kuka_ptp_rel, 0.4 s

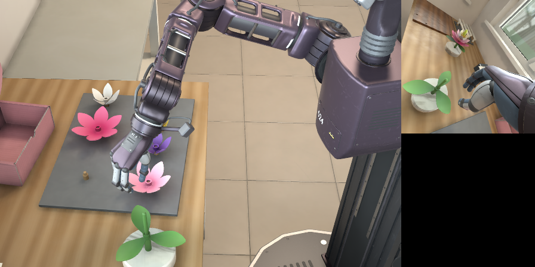R joints 110 19 -110 91 83 -49 46, 561 48 196, 0 0 -100, 85 53 0, 23, tips 13 21 104, 20 57 105, 6 57 105, -8 34 56, -18 33 50. Torso joints 594. Base. Camera 592 783 1003, -17 -71 -68, -97 22 0

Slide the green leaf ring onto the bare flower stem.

PTP_REL {A1 -1.53, A2 -5.48, A3 0.28, A4 -2.58, A5 -1.00, A6 0.72, A7 1.71}
GRIP(23.1)
